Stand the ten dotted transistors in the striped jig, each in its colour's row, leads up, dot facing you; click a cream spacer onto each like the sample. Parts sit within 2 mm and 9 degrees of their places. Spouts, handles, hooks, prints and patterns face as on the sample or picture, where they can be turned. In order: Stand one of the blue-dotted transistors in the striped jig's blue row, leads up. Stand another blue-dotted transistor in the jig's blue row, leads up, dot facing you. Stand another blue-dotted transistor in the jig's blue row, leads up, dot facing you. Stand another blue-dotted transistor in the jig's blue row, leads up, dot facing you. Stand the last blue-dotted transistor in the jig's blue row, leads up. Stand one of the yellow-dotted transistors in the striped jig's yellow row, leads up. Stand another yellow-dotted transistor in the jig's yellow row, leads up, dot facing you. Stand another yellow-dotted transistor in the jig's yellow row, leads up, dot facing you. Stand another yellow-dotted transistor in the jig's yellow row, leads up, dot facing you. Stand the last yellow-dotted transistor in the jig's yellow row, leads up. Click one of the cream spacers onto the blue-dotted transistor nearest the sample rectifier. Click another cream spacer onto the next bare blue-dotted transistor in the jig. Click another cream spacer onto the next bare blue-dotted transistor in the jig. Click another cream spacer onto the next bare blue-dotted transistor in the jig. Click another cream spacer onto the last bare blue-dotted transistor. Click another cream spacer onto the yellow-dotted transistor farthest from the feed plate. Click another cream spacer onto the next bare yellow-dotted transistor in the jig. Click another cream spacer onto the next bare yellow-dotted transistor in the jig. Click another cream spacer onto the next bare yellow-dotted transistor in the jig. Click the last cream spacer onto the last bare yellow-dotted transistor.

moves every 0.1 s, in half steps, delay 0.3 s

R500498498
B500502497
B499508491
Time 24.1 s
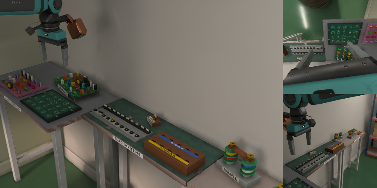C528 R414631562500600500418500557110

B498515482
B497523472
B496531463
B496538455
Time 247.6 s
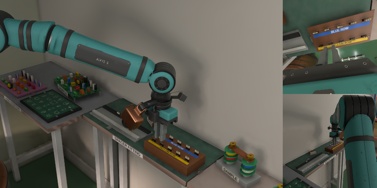C528 R515676496500600500568500427014

hold
R498498500
hold
R498498502
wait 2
R500500500500498500500
R500504500
R502508502
R500508502
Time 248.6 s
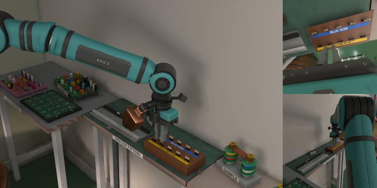C528 R516676496500600500568500426014

R498506500
R496504499
R495502497
R498502500
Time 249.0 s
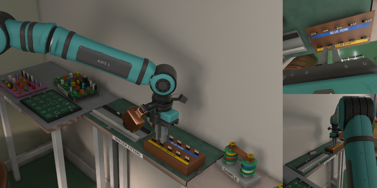C528 R516678496500600500568500427014

R500504502
R503508504
R503510504
R503512504
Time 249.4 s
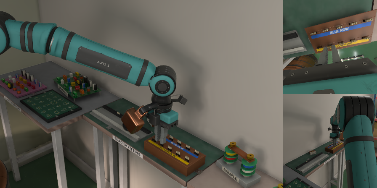C528 R516679496500600500568500427014

R500512502
R498512502
R498510500
hold
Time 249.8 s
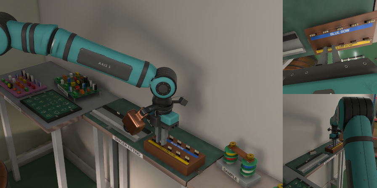C528 R516681496500600500568500427014

hold
R498502500498498502500
R496494501497498505500
R496496501
R496500501498500502500
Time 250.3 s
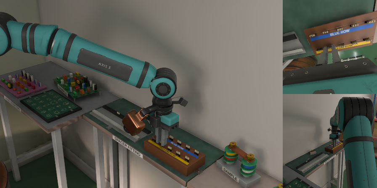C528 R517681496500600500568500427014

hold
hold
hold
R498498500500500500500
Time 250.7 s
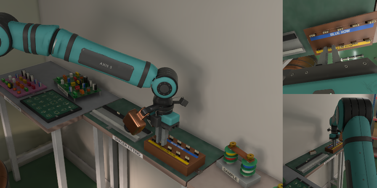C528 R517681496499600498569500427014

hold
hold
hold
hold
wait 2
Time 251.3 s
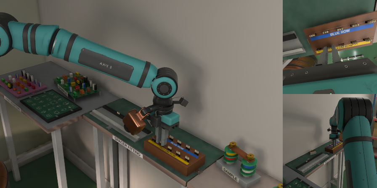C528 R516681496499600498569500427014

hold
R498498500500500500510
R498498500500500500508
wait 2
R498494500
R498486500
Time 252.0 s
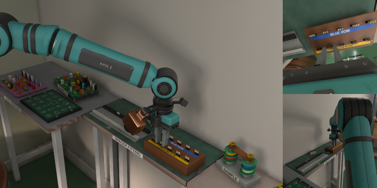C528 R516681496499600498569500427022

R496474503
R493452507
R486440521
R468446549
R451466574
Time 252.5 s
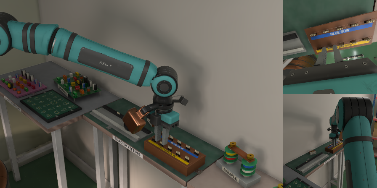C528 R516679497499600498569500427022

R438484595
R433492602502500500500
R432496604
R429496602
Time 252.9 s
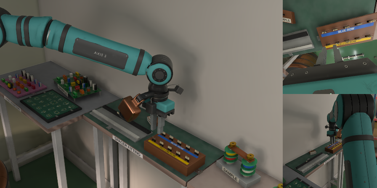C528 R511672504499600498569500427022

R430498604
R430500604
R430504604
R431506602502500500500
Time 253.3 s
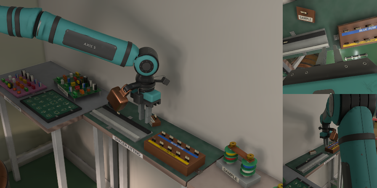C528 R501671521499600499569500427022

R431510602
R431514602
R431520602
R435526597
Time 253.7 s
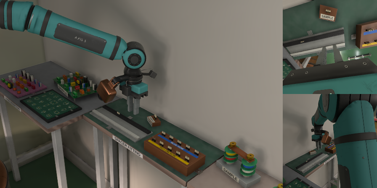C528 R490672537499600499569500427022

R442532584502500500500
R452536570
R468534547
R481526528502500498500
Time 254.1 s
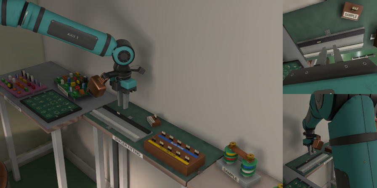C528 R479676554499600499569500427022

R488516512
hold
hold
hold
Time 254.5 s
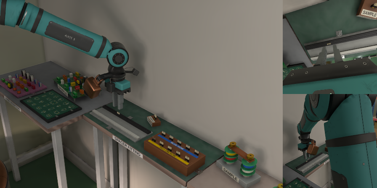C528 R474682561500600500568500427022

hold
hold
hold
R499498496
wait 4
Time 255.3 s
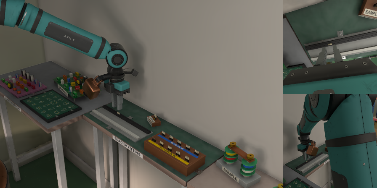C528 R474682562500600500569500427022

R500510500
R500524500
R500532500500500502500
R500530498
R498524498
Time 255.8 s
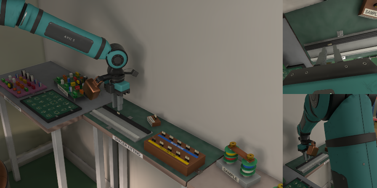C528 R474683561500600500569500427022

R498516498
hold
hold
hold
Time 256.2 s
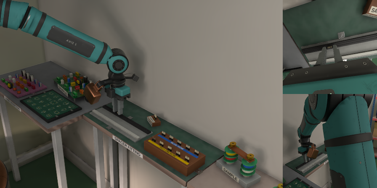C528 R474688561500600500569500427022

R500498498500500500486
hold
hold
hold
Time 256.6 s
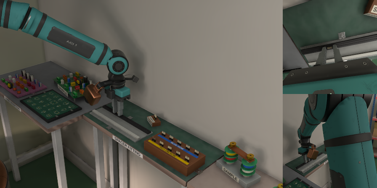C528 R474689562499600500569500427022

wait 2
R498486498
R499474496
R509456482
R520444464
R537440436
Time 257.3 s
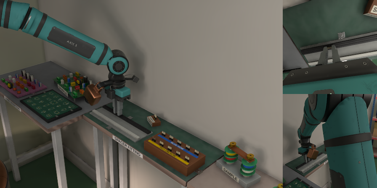C528 R474689561499600500569500427014

R551442411
R562452393
R566462386
R568472382
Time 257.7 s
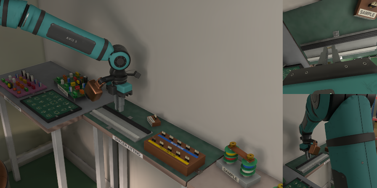C528 R477682557499600500569501427014

R570478381
R569484379
R571488379
R571492379
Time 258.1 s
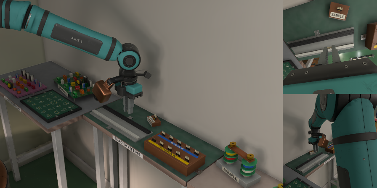C528 R488675540499600500569501427014

R570498381
R562504395
R549508412
R535512437
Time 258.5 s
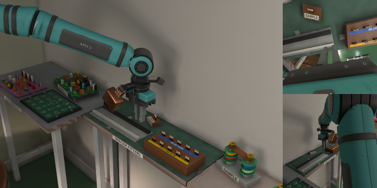C528 R499673521499600500569501427014

R521512460
R511510480
R504504491
hold
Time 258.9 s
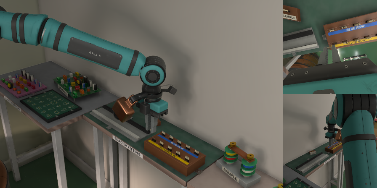C528 R508675506499600500569501427014

hold
hold
hold
hold
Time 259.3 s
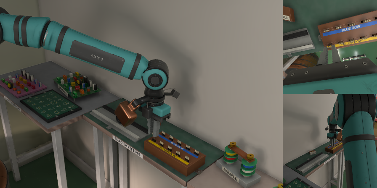C528 R510676503499600500569500427014

hold
R498496502
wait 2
R498500500
R496504499498500498500
R496508499
R496508499
R496506499
R495504497
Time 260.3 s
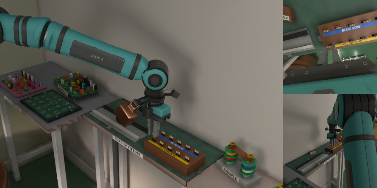C528 R510677503500600500569500427014

R496504499
R500504500
R502508502
R503512504
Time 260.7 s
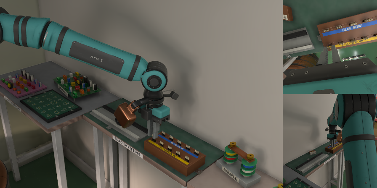C528 R509678503500600499569499427014

R503516504
R503522504
R500526502
R500530500
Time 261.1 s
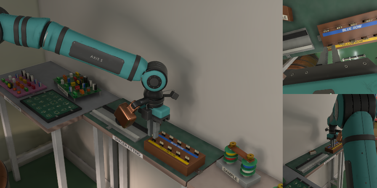C528 R510678503500600499569499427014

R500498500
hold
hold
hold
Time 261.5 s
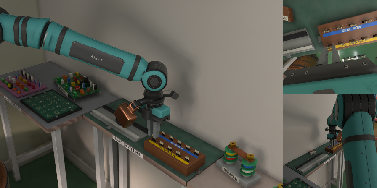C528 R510678504500600499569499427014

hold
hold
hold
R498498498
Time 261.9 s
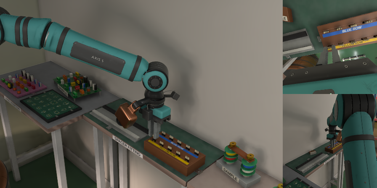C528 R510678504500600499569499427014

R495498497502500500500
R493498495
hold
R495498497
R495500497
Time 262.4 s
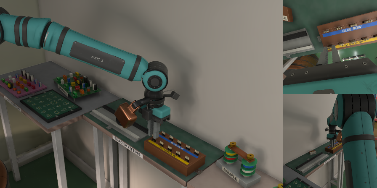C528 R510678503500600499569499427014

R498500498
R498502498
hold
hold
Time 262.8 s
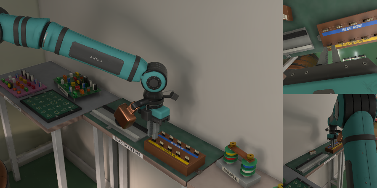C528 R509678503500600500569500427014

hold
hold
hold
R498500500
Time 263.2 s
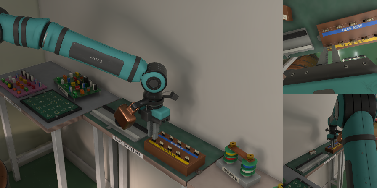C528 R509679503500600500569500427014

R498502502
R500506502
R500508502
R500514502
R500518502
R500516502
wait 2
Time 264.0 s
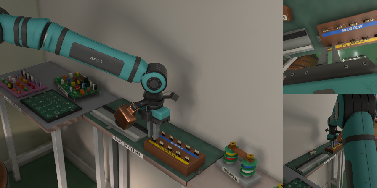C528 R509680503500600500569500427014

R498498500498500502500
R498490498497500505500
R498492498
R498496498
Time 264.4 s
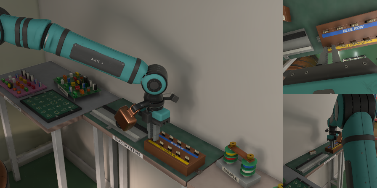C528 R510681503500600500569500427014

R496500501
hold
hold
hold
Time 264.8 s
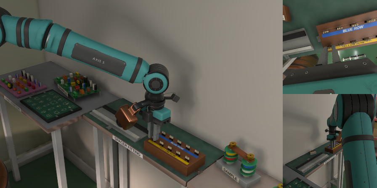C528 R510680503498600499569500427014

R498498500500500502510
R498498500500500502508
hold
hold
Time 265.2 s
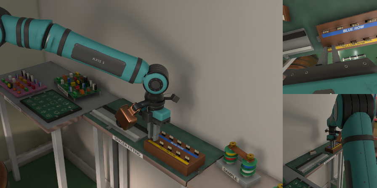C528 R510681503498600498569500427014

R498496498
R498486498
R498472500500500500540
R498448500500500498540
R498426500500500498540
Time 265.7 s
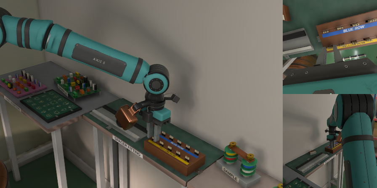C528 R510681503498600499569501427022

R500408500500500500528
R500400500
R500404500
R498410500
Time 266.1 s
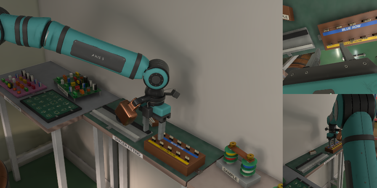C528 R509675503498600498569500427071

R498428500
R498448500
R498470500
hold
